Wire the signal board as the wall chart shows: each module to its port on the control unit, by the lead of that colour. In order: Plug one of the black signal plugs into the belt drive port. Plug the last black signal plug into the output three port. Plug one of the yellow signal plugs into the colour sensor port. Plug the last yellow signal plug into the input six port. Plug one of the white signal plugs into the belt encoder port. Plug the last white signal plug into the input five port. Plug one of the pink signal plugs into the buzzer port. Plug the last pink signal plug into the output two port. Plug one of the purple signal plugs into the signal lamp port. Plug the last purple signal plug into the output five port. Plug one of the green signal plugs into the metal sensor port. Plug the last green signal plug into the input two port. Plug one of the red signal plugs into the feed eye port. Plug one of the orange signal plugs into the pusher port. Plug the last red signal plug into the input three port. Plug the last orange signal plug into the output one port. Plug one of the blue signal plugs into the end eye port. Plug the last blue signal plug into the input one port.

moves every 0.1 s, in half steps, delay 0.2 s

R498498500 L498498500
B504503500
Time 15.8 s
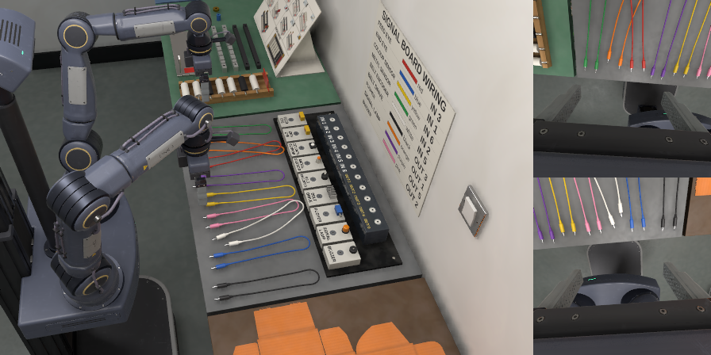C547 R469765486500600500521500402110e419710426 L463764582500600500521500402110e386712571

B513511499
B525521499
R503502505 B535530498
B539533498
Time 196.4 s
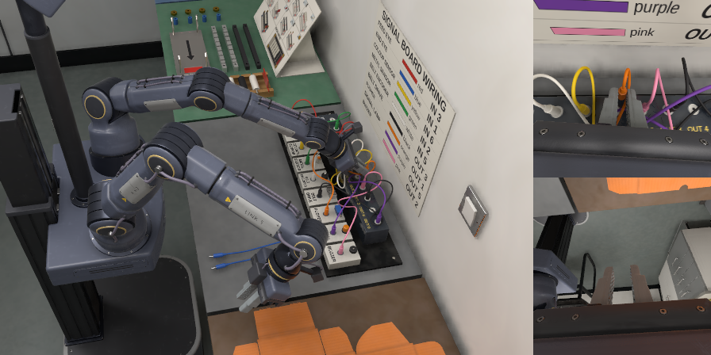C547 R497771407445582488521500402022e463694445 L585805540570571509512500401011e472732541

L496500501
L478498497
L462498494
L455498492
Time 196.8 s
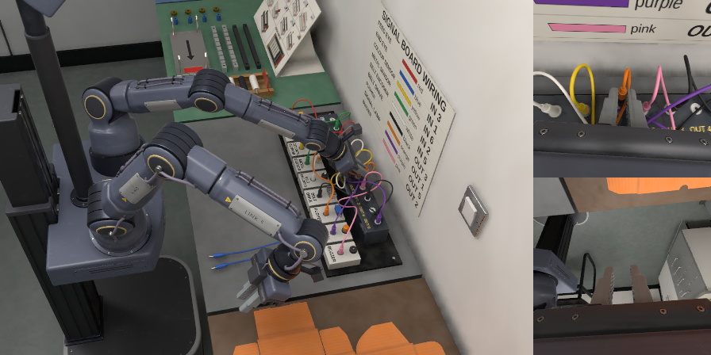C547 R497771407445582488521500402022e463694445 L585807540570571509512500401011e472733540

L455498492
L455498492
L457498491
L473498494
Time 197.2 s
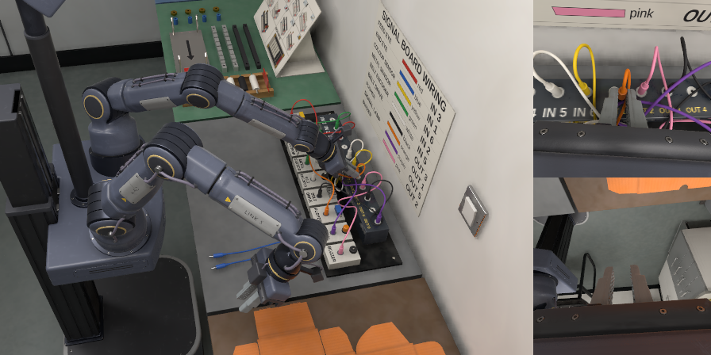C547 R497771407445582488521500402022e463694445 L577807539570570509512500401011e468726536

L491498502
L516498512
L533496519
L540496523
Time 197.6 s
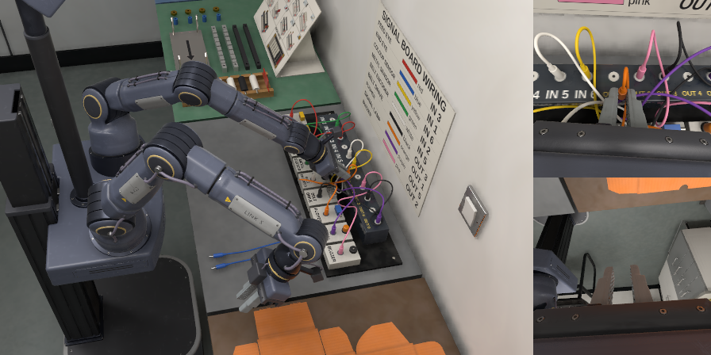C547 R497771407445582488521500402022e463694445 L571807537570571509512500401011e464722533

L536498522
L521498515500500500500
hold
L498496502
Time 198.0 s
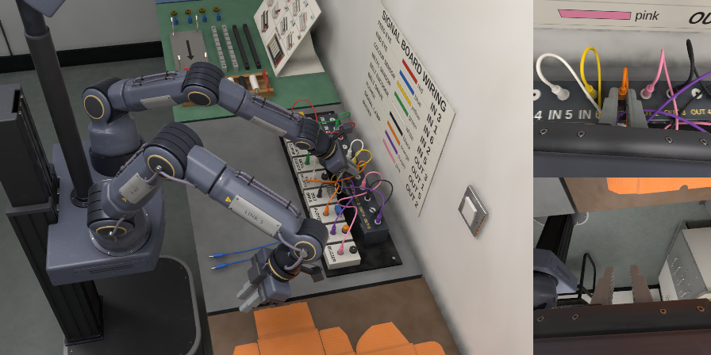C547 R497771407445582488521500402022e463694445 L579807542570571509512500401011e469727539

hold
hold
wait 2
L500500500
L500506500
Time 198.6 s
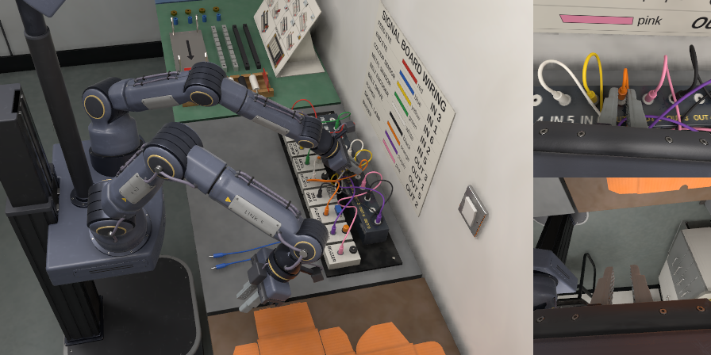C547 R497771407445582488521500402022e463694445 L580806542570571509512500401011e470727540

L498510502
L497508503
hold
L498506502
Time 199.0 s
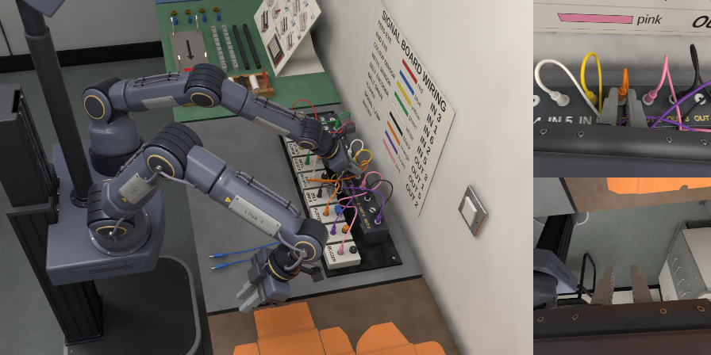C547 R497771407445582488521500402022e463694445 L581807542570571509512500401011e470728540

hold
L498504502
L498498502
L498494502
L496494501
L495496503
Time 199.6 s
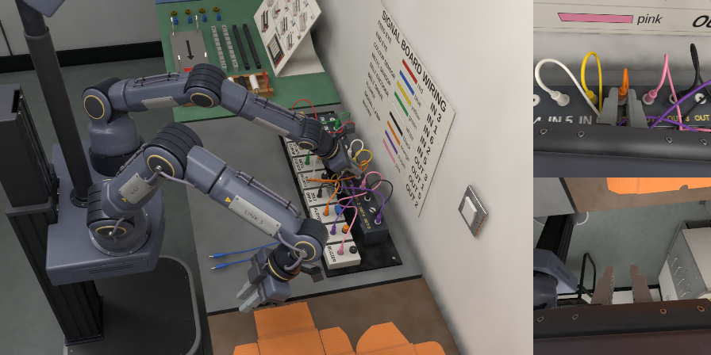C547 R497771407445582488521500402022e463694445 L581807542570571509512500401011e470728540

L496502501
L498508502
L498508502
hold
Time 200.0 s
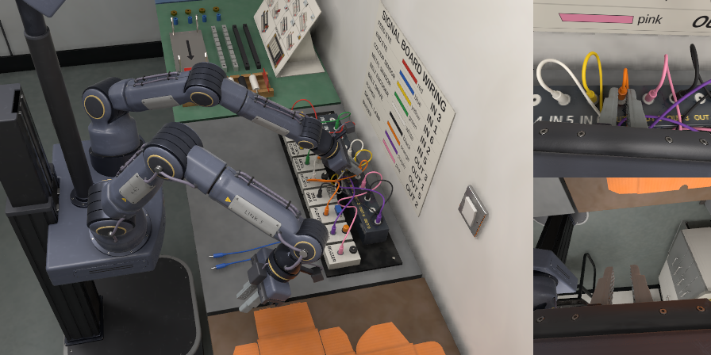C547 R497771407445582488521500402022e463694445 L580807542570571509512500401011e470728540

hold
L498510502
L498518502
L498522502
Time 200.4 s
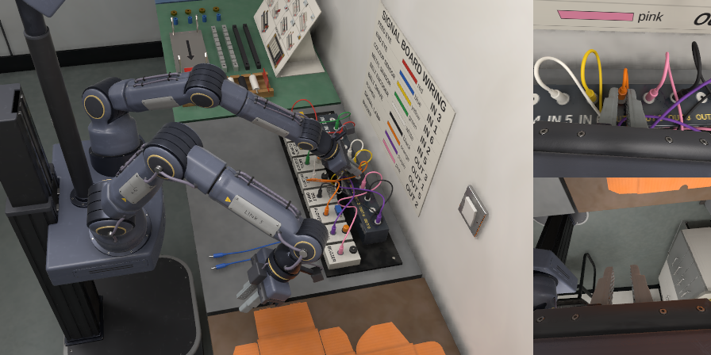C547 R497771407445582488521500402022e463694445 L580809542570571509512500401011e470729540

L498522502
hold
hold
L496504501
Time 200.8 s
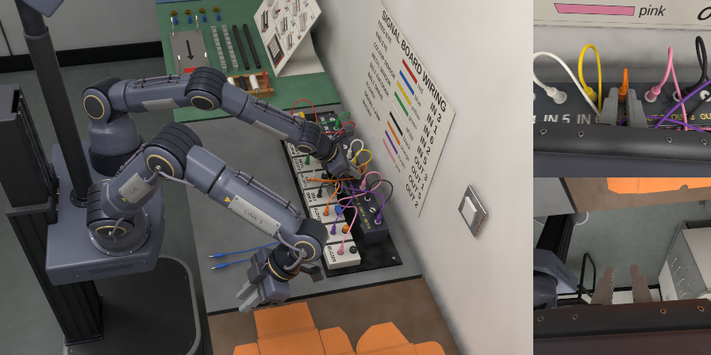C547 R497771407445582488521500402022e463694445 L580811542571570509512500401011e471730539

L496498501
L496496501
hold
hold
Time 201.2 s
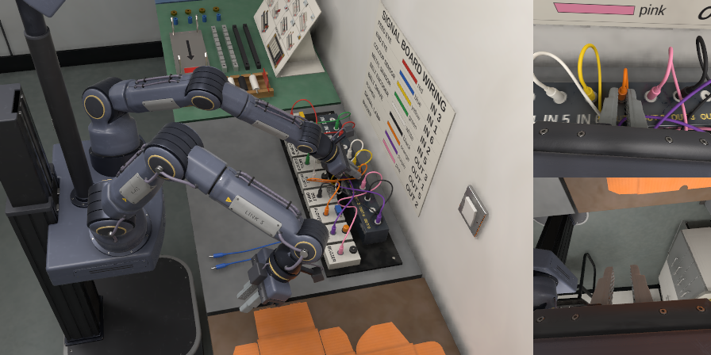C547 R497771407445582488521500402022e463694445 L580811542570570509512500401011e471730539

L496496501500500500515
L496496501500500500511
hold
hold
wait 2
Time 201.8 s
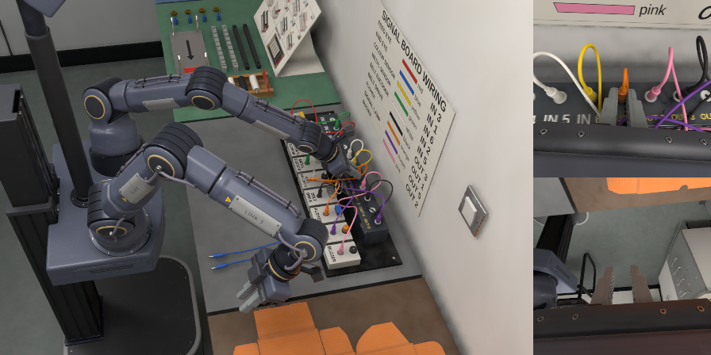C547 R497771407445582488521500402022e463694445 L580811542570571509512500401017e471730539

L492492500499500504500
L476480497497500512500
L453466488495498522500
L431458477495498532500
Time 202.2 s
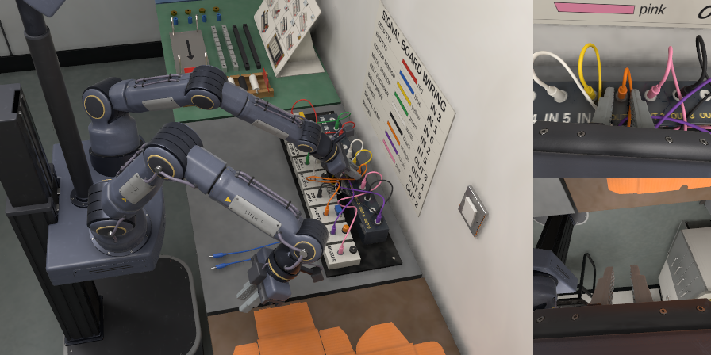C547 R497771407445582488521500402022e463694445 L580810542569572509512500401022e470729540

L419458466494498538500
L417466460494500540500
L419478456494500538500e483478494
L418484452494498538500
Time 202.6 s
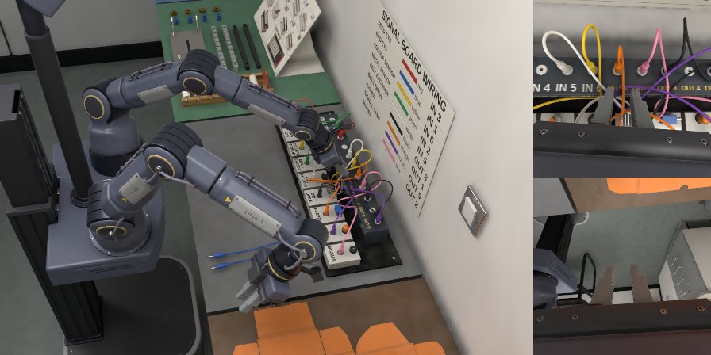C547 R497771407445582488521500402022e463694445 L567802537553585507514499401022e465718542

L415492447494498540500
L418496446494498540500
L418500444494498540500
L418504442494498540500
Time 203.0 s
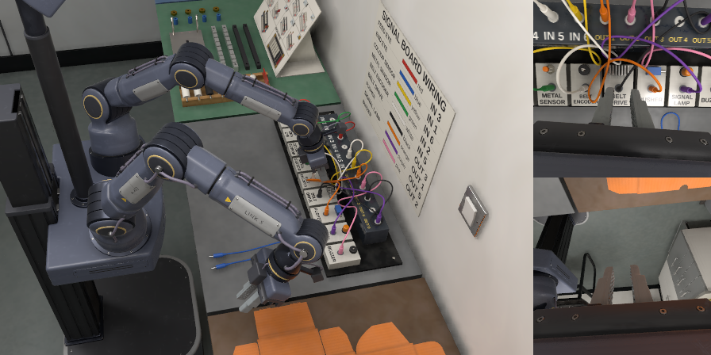C547 R497771407445582488521500402022e463694445 L548799526524597502515499401022e462714540

L422508442494498540500
L424512443492498539500
L424516443492498539500
L424518443494498538500
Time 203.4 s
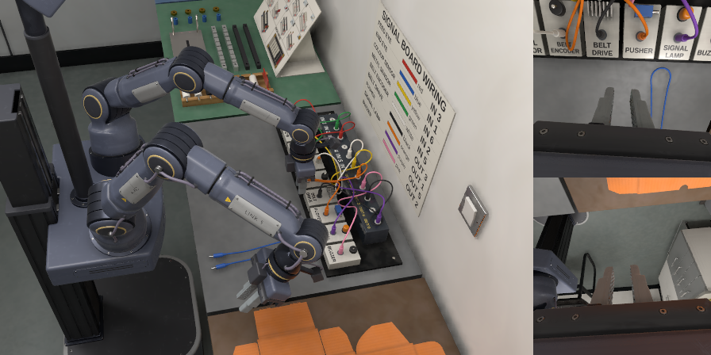C547 R497771407445582488521500402022e463694445 L533800514500600499516499401022e462716538

L427518441494498538500
L427520441494500540500
L428524446494500538500
L430526446492498537500
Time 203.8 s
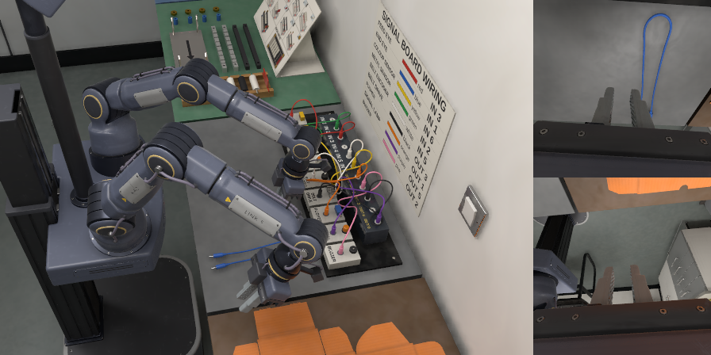C547 R497771407445582488521500402022e463694445 L518803501472596494518499402022e465723535

L428528446492498539500
L429534450494498540500
L436534456495498534500
L453526472495498523500
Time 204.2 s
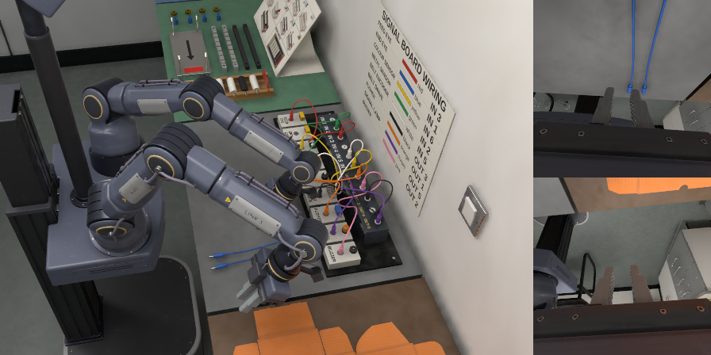C547 R497771407445582488521500402022e463694445 L503809490446584489519499402022e469734531

L470516485497498516500
hold
L496500501
hold
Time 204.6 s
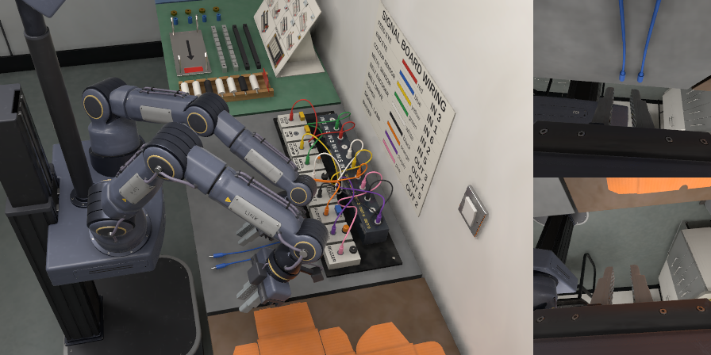C547 R497771407445582488521500402022e463694445 L493815482431571486521500402022e471743528

hold
L478506497
L459518493
L443532490498498500500
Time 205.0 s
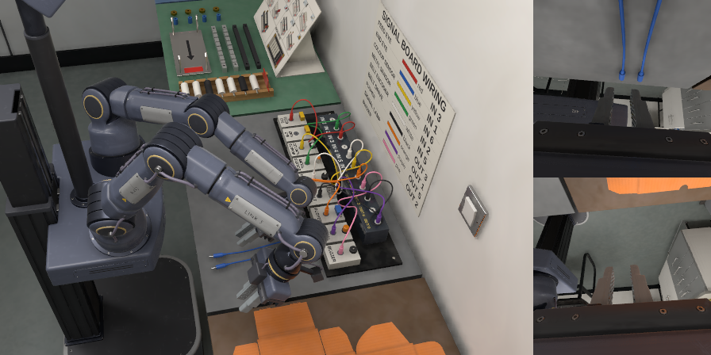C547 R497771407445582488521500402022e463694445 L492815482431571486521500402022e471743528

L437544489e484478486
L452546494
L472544498
L488530499
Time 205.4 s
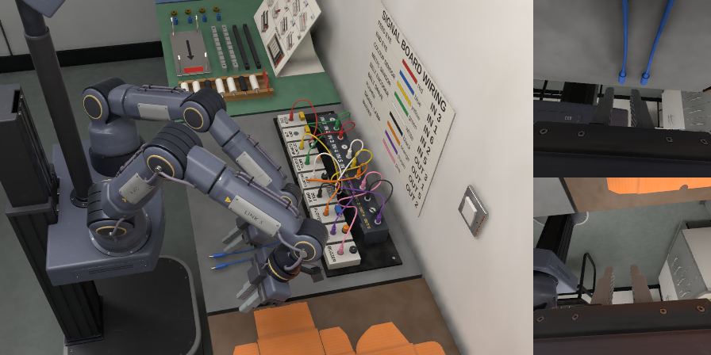C547 R497771407445582488521500402022e463694445 L482822480431570484522499402022e468738527

L496514499
hold
L498500502
L498500502500500500478
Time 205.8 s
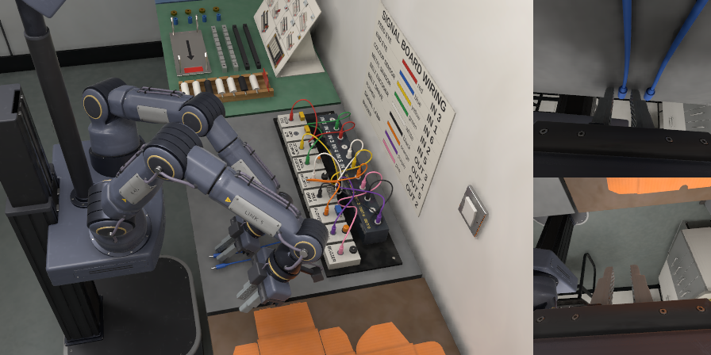C547 R497771407445582488521500402022e463694445 L478829479431571484522500402022e468740525

hold
hold
hold
L498498500
hold
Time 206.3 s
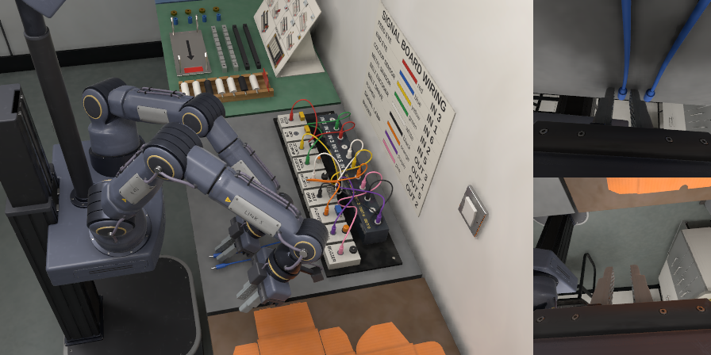C547 R497771407445582488521500402022e463694445 L478829480431570485522500402013e468740525

hold
hold
L504478509502498492500
L510458519503498484500
L519440537507498477500
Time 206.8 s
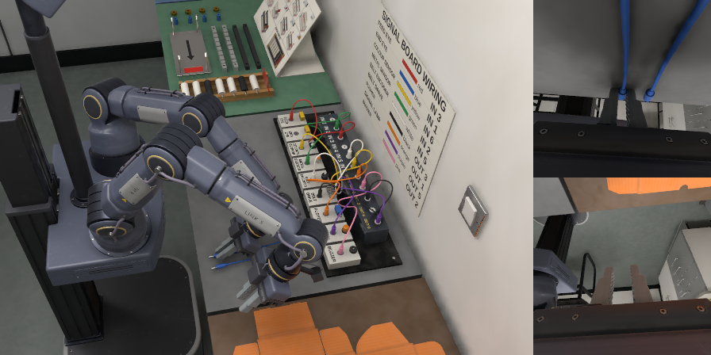C547 R497771407445582488521500402022e463694445 L478829479431570484522500402010e468740525

L527430557510500472500
L534434573509500467500
L539444586509500467500
L539452594511500468500
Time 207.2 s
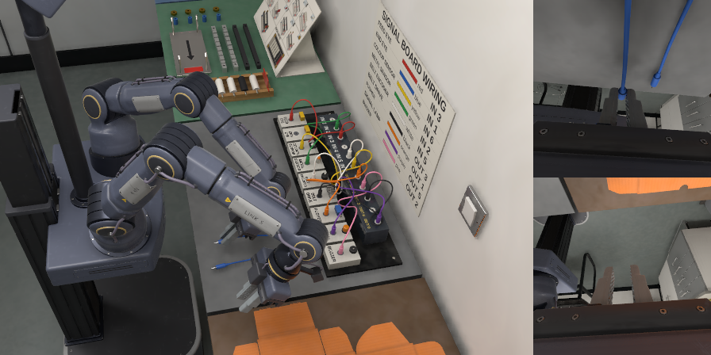C547 R497771407445582488521500402022e463694445 L483818486443581487523501403010e463724529

L541460597511500466500
L542466599509500465500
L540472599509500467500
L542476601511500466500
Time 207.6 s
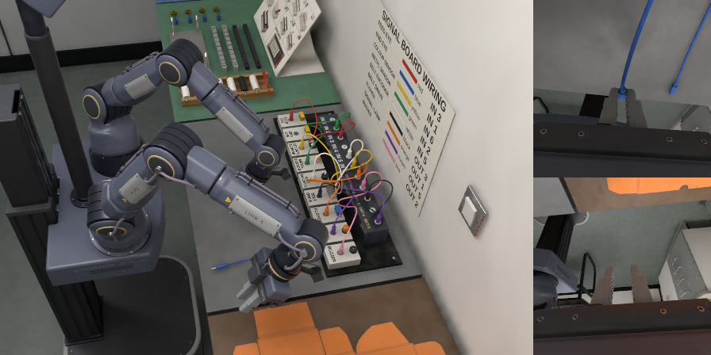C547 R497771407445582488521500402022e463695445 L492808506465593493524501403010e454707538

L544480601511500466500e466464525
L544484601509500465500e470470526
L542486599509500467500e476474528
L542490601509500467500e482478529
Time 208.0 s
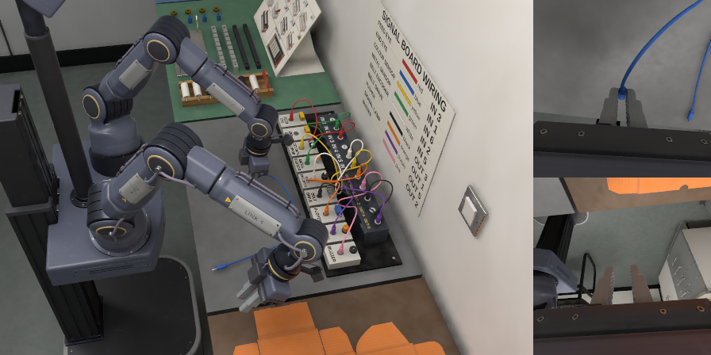C547 R497771407445582488521500402022e463695445 L501802527490599500524502403010e447697545

L543492603509500465500e485484530
L545496606508498465500e489490530
L543498603508498465500e498494528
L545500604510498465500e504500528
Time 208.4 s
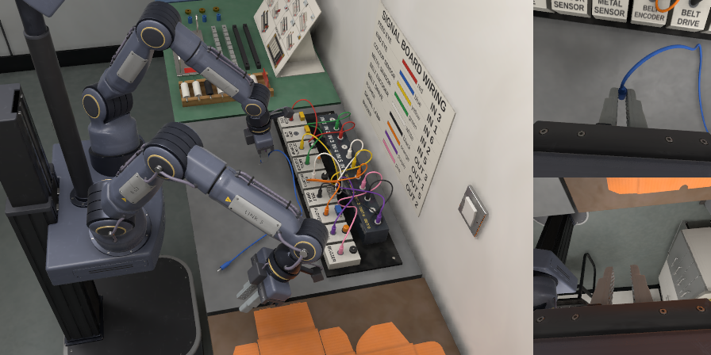C547 R497771407445582488521500402022e463694445 L511800549515599506525502403010e442692552

L544504599509496467500e513506525
L545510598509494467500
L547516598508494465500
L549526596509494465500
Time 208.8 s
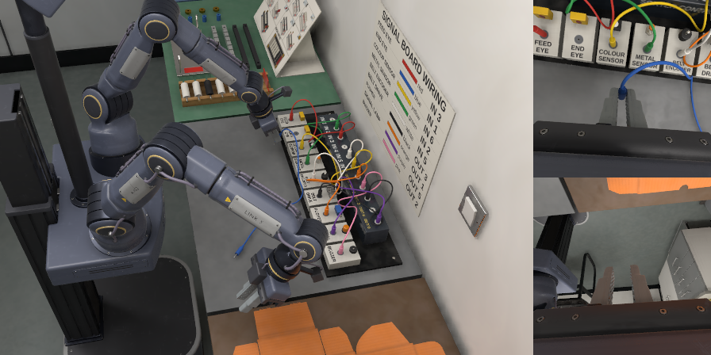C547 R497771407445582488521500402022e463695445 L521801571538591513527502404010e443692558

L547532586509492469500
L538534563506494473500
L528534541505494478500
L518528522503496486500
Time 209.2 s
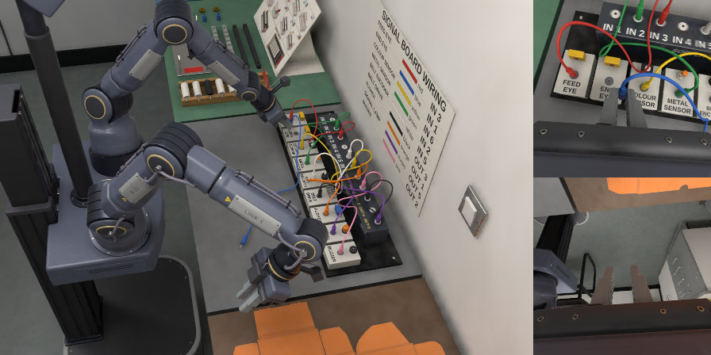C547 R497771407445582488521500402022e463694445 L531806591558579520532501405010e451698563

L512518513504498493500
hold
hold
hold
